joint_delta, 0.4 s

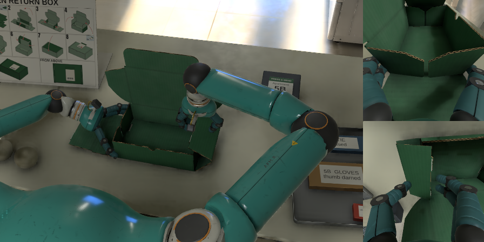R joints 109 62 -75 108 84 -80 -18, 536 -123 123, 20 6 -98, 0 100 6, 50, tips 0 -34 146, 12 33 147, -12 33 147. L joints 66 59 -50 80 138 -55 -3, 549 115 25, 2 -91 -42, -100 1 -7, 126, tips 0 92 134, 12 -84 139, -12 -80 141. Torso joints 379. Base. Camera -245 -333 1061, 63 21 -75, 25 -97 -6

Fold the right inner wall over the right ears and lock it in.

R450569539522538579433517t500491500i500508500m500509500 L502496496493501493505500t500481509i500504502m500529508 B500500500
